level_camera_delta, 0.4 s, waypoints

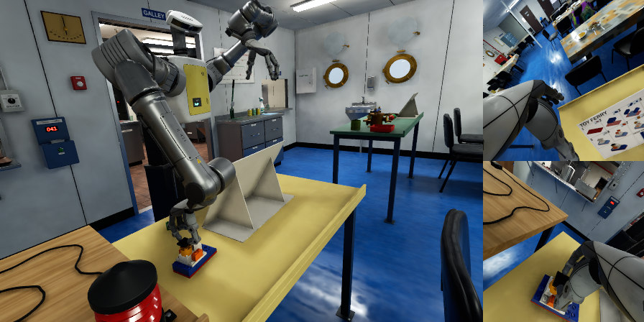R -189 385 591, -7 100 -6, -85 -3 52, 13, tips 16 30 122, 18 70 124, 7 49 68, -11 47 60. L 81 -65 1039, -7 99 8, -86 -10 51, 104, tips 9 10 133, 25 -112 135, 6 -113 135, -11 -113 131. Base. Camera 477, -2 27 96, 100 8 0

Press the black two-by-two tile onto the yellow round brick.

R500507500498501502487t500508498i501492497m500500500r500499501 L500500500
